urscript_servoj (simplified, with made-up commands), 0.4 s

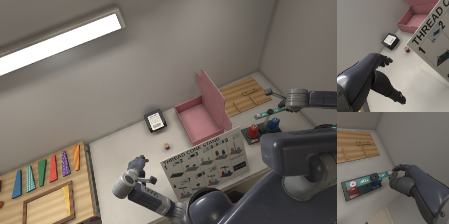R joints 85 103 -85 134 76 -95 109, 322 -329 278, -8 12 -99, 50 -86 -14, 0, tips 33 80 94, 29 111 120, 5 40 68, -10 36 62, -23 37 59. L joints 50 29 -5 107 42 -115 -46, 400 380 218, 0 0 -100, -90 43 0, 96, tips 15 12 123, 21 -106 124, 4 -106 125, -13 -107 122, -28 -104 102. Torso joints 646. Base. Camera 16 249 1151, 56 -10 -82, -41 -89 -18
right: servoj([1.4760, 1.8028, -1.4799, 2.3417, 1.3257, -1.6521, 1.9102])
right: rq_move(255)
right: set_thumb([0.033, 0.080, 0.094])
right: set_index([0.029, 0.111, 0.120])
right: set_middle([0.005, 0.040, 0.068])
right: set_ring([-0.010, 0.036, 0.062])
right: set_little([-0.023, 0.037, 0.059])
left: servoj([0.8782, 0.5138, -0.0857, 1.8681, 0.7330, -2.0128, -0.7947])
left: rq_move(0)
left: set_thumb([0.015, 0.012, 0.123])
left: set_index([0.021, -0.106, 0.124])
left: set_middle([0.004, -0.106, 0.125])
left: set_ring([-0.013, -0.107, 0.122])
left: set_little([-0.028, -0.104, 0.102])
set_torso([0.646])
set_base([0.000, 0.000, 0.0000])

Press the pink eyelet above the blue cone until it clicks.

right: servoj([1.4688, 1.7667, -1.5566, 2.3534, 1.2488, -1.6298, 1.9341])
right: set_thumb([0.033, 0.078, 0.094])
right: set_index([0.029, 0.110, 0.121])
right: set_middle([0.005, 0.040, 0.064])
right: set_ring([-0.010, 0.037, 0.059])
right: set_little([-0.022, 0.037, 0.055])
set_base([0.000, 0.000, -0.0005])
